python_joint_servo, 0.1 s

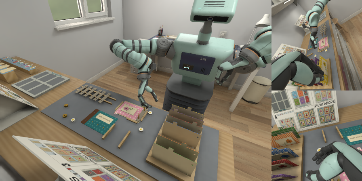R joints 81 77 -60 125 -129 64 -72, 527 -114 938, 5 79 -61, 82 -38 -42, 27, tips 13 19 105, 18 59 106, 4 59 106. L joints -5 134 47 127 148 -49 12, 383 126 1053, 0 0 -100, -53 84 0, 0, tips 12 -34 104, 18 -42 105, 4 -41 105. Torso joints 152. Base. Camera 979 37 1345, -72 -38 -58, -48 88 2
right.servo_j([1.416, 1.336, -1.043, 2.182, -2.244, 1.115, -1.252])
right.gripper.move(0.027)
right.move_thumb(0.013, 0.019, 0.105)
right.move_index(0.018, 0.059, 0.106)
right.move_middle(0.004, 0.059, 0.106)
left.servo_j([-0.080, 2.336, 0.820, 2.224, 2.587, -0.863, 0.217])
left.gripper.move(0.000)
left.move_thumb(0.012, -0.034, 0.104)
left.move_index(0.018, -0.042, 0.105)
left.move_middle(0.004, -0.041, 0.105)
torso.move(0.152)
base.move(0.000, 0.000, 0.000)

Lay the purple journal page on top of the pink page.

right.servo_j([1.321, 1.329, -1.010, 2.207, -2.331, 0.944, -1.214])
right.move_index(0.017, 0.059, 0.106)
right.move_middle(0.004, 0.059, 0.105)
left.servo_j([-0.081, 2.337, 0.820, 2.224, 2.587, -0.863, 0.217])
left.move_thumb(0.013, -0.038, 0.103)
left.move_index(0.018, -0.039, 0.104)
left.move_middle(0.004, -0.040, 0.104)
